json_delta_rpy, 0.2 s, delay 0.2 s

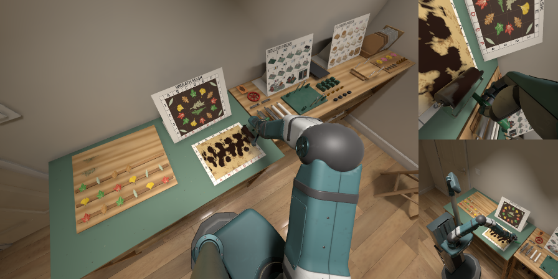R 476 505 76, 55 -2 -84, 4 100 -1, 10, tips 14 33 124, 23 58 125, 6 59 125. Base. Head 58 60. Camera -24 230 788, 26 42 -87, 85 -53 0

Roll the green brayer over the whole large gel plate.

{"arm": {"position": {"x": -12.6, "y": 10.3, "z": -10.7}, "rotation": {"roll": 0.0, "pitch": 1.6, "yaw": 0.0}, "grip": 0.00}}
